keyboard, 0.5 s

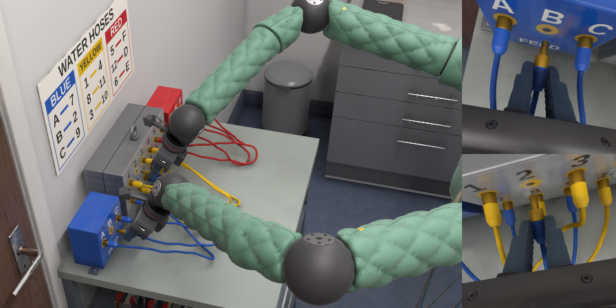R -196 1111 1287, -46 88 13, 26 0 97, 14. L -243 1160 1111, -55 82 15, 26 -1 97, 14. Base. Camera 1238, 0 63 78, 100 -1 0

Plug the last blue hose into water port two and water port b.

R> a18 w5 x14 L> a17 w4 x14
